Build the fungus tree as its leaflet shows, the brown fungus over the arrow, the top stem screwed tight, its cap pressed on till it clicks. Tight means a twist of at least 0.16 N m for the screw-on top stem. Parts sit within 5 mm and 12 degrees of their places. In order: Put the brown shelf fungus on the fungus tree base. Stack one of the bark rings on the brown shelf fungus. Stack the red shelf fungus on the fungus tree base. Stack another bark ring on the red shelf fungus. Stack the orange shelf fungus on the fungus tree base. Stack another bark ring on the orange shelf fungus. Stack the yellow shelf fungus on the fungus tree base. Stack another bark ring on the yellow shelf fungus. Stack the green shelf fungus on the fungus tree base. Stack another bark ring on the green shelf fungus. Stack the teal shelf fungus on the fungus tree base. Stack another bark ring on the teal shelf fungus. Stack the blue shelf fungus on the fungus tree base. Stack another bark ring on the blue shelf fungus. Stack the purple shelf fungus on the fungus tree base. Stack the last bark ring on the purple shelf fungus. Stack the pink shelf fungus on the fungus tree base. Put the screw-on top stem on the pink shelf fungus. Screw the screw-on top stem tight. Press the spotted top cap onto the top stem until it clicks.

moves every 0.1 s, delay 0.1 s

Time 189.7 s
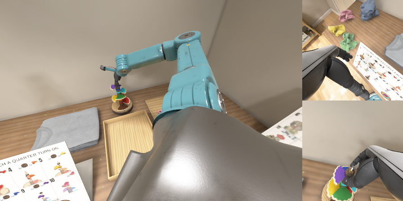C543 R448600397463593501495498600022t515521624i516573625m506544572e537536359 L367555241542586527588453512096t515512623i521394624m504394625e409542185 E429543

R520478499t500499500e528544490
R525472498m500500501
R526473497500498498500
R525478493500493496500
R529485489501485492500
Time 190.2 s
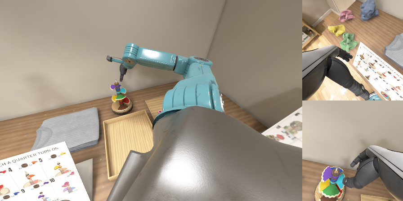C543 R460588396464593500493498600023t515520624i515574625m506544574e549555354 L366555241542586528588453512096t515512623i521394624m504394625e409542185 E429543

R537492485503477488500
R541497483505471485500
R542501482506467484500
R542505481508466484500
R541510480510466485500e528511474
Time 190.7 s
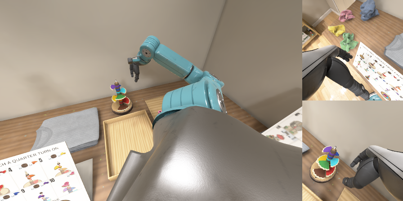C543 R481586387487599496447497585024t515520624i515574625m506544574e560568344 L367555241542586528588453512096t515512623i521394624m504394625e409542185 E429543

R540516480512466486500
R539522481514466488500
R537527482515466490500
R534531483515467492500
R532535484516467494500
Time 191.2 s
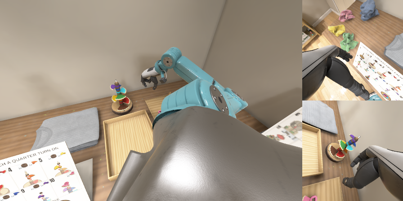C543 R502596378505598520408497538024t515520624i515574625m506544574e575575326 L367555241542586528588453512096t515512623i521394624m504394625e409542185 E429543

R530538485517466496500
R529540487518466499500
R528542488518466501500
R527544489517467503500
R526545491516469504500
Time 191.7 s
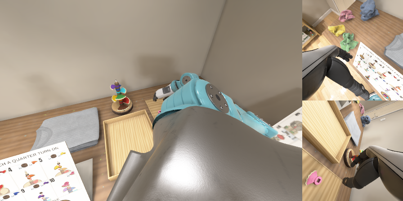C543 R517616372486587548403496478024t515520624i515574625m506544574e585580300 L367555241542586528588453512096t515512623i521394624m504394625e409542185 E429543

R523546494513475504500
R519547497509483503500
R511539500504491502500
R504527503501496500500
R501514503
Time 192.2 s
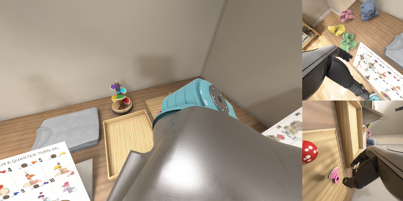C543 R525638370463577553415496447024t515520624i515574625m506544574e580588293 L367555241542586527588453512096t515512623i521394624m504394625e409542185 E429543

hold
R500500500
hold
hold
hold
R497505505
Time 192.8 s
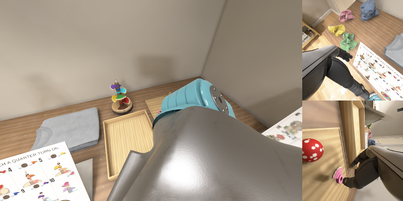C543 R525640371464577553415497447024t515520624i515574625m506544574e579589294 L367555241542586527588453512096t515512623i521394624m504394625e409542185 E429543

R494510511501501500500
R490516516
R488519518500501500500
R490518517
R493514513t500502500i500497500
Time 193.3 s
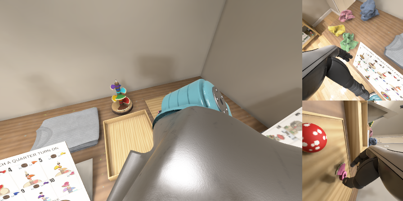C543 R522647377464577554415497448024t515520624i515574625m506544574e574593300 L367555241542586527588453512096t515512623i521394624m504394625e409542185 E429543

R495510508t500508500i500492500
R496507505t500502500i500498500
R498504503t501509498i501491498m500500498
Rt500503500i500496500m499500500
Rt500500501i499499500
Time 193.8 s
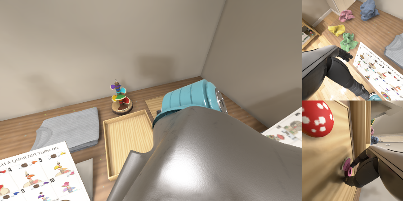C543 R519651381465577554415497448016t515525624i516568625m506544574e571595305 L367555241542586527588453512096t515512623i521394624m504394625e409542185 E429543

Rt501506499i500495499m500500499
Rt502514496i502486495m501500497
Rt502521493i503480493
R500500500500500500500m500500497
Rt502518495i502484495m500500497
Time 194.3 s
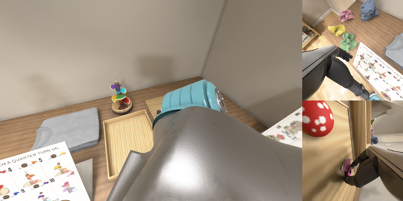C543 R519652381465577554415497448013t515526624i516565624m507544571e571595305 L367555241542586527588453512096t515512623i521394624m504394625e409542185 E429543

Rt502511498i501490498m500500497
Rt502508498i501492498m500500497
R500499500m500500497
R499492501t501508498i501491498m500500497
R498483503m500500497
